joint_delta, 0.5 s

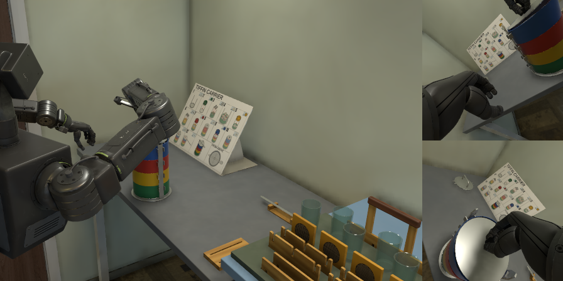R joints 107 2 -103 64 83 -66 61, 626 71 228, -6 3 -100, 99 10 -6, 6, tips 13 28 104, 17 47 106, 4 47 105, -10 41 102, -24 43 92. L joints 115 74 -123 115 58 -38 47, 545 301 159, 21 -5 -98, -96 20 -21, 24, tips 13 -21 105, 17 -58 105, 3 -58 106, -10 -58 102, -24 -60 92. Torso joints 675. Base. Camera -497 -924 820, 77 51 -38, 55 -83 2

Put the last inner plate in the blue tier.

R496510470546445540563494t501516495i499488495m500494497r500500500l500500500 L501500500500500499500501t500501500m500500500r499500501l500500500
